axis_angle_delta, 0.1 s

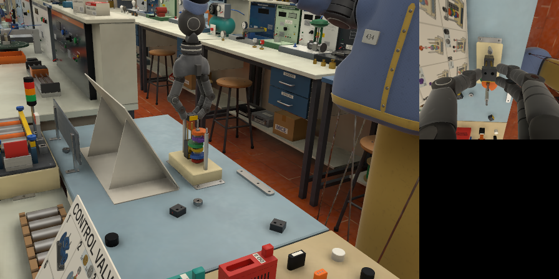R 666 -249 190, -1 0 -100, -100 0 1, 26, tips 0 -25 176, 15 24 178, -15 24 177. Base. Camera 1207 801 567, -47 -80 -37, -87 49 3

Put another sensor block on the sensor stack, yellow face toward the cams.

position: 0.0 -0.1 -0.5; rotation: 0.11 0.13 -0.99 0.5; gripper: 1.1; thumb: 0.0 1.8 -0.6; index: 0.0 -1.5 -0.5; middle: 0.0 -1.4 -0.5
base: 0.0 0.0 0.0
